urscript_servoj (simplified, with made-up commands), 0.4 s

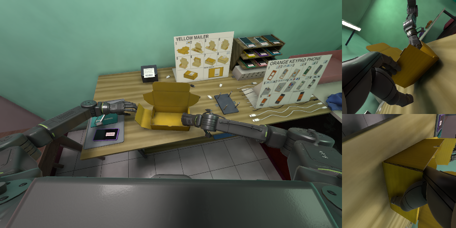R joints 46 47 -85 113 21 -39 -27, 468 -93 20, 70 -13 -70, -5 97 -24, 4, tips 13 30 104, 18 48 105, 3 45 104, -10 43 102, -23 44 92. L joints 38 59 -64 76 158 -60 -124, 478 229 67, 24 -61 -75, 1 78 -63, 54, tips 13 -6 104, 18 -73 105, 2 -74 105, -10 -73 102, -23 -75 92. Torso joints 754. Base. Head 1 57. Camera 120 4 611, 54 1 -84, 1 -100 0
right: servoj([0.8023, 0.8253, -1.4756, 1.9783, 0.3692, -0.6890, -0.4738])
right: rq_move(243)
right: set_thumb([0.013, 0.030, 0.104])
right: set_index([0.018, 0.048, 0.105])
right: set_middle([0.003, 0.045, 0.104])
right: set_ring([-0.010, 0.043, 0.102])
right: set_little([-0.023, 0.044, 0.092])
left: servoj([0.6619, 1.0215, -1.1235, 1.3284, 2.7662, -1.0476, -2.1596])
left: rq_move(83)
left: set_thumb([0.013, -0.006, 0.104])
left: set_index([0.018, -0.073, 0.105])
left: set_middle([0.002, -0.074, 0.105])
left: set_ring([-0.010, -0.073, 0.102])
left: set_little([-0.023, -0.075, 0.092])
set_torso([0.754])
set_base([0.000, 0.000, 0.0000])
set_head([0.0148, 0.9972])

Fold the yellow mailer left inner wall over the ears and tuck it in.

right: servoj([0.7900, 0.8236, -1.4767, 1.9724, 0.3460, -0.6764, -0.4737])
right: rq_move(255)
right: set_thumb([0.013, 0.059, 0.090])
right: set_index([0.016, 0.031, 0.097])
right: set_middle([0.004, 0.041, 0.102])
right: set_ring([-0.010, 0.042, 0.102])
right: set_little([-0.023, 0.045, 0.092])
left: servoj([0.5563, 0.8188, -0.8986, 1.2716, 2.6576, -1.1830, -2.1478])
left: set_middle([0.004, -0.074, 0.105])
set_base([0.000, 0.000, -0.0006])
set_head([0.0129, 0.9968])
